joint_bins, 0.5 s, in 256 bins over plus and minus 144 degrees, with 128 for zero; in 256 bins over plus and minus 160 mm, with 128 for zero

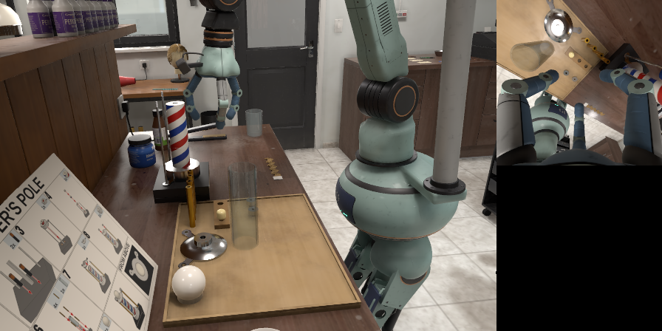R joints -23 10 95 -6 66 103, 453 165 273, 10 -3 -99, 19 -98 5, 71, tips 0 -43 146, 38 21 146, -38 22 146. Torso joints 314. Base. Camera 454 982 494, -8 -92 -39, -99 10 -3

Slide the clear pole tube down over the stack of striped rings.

116 129 131 124 124 140 130 128 128 128 128 128 128 128 128 128 128 128 128 128
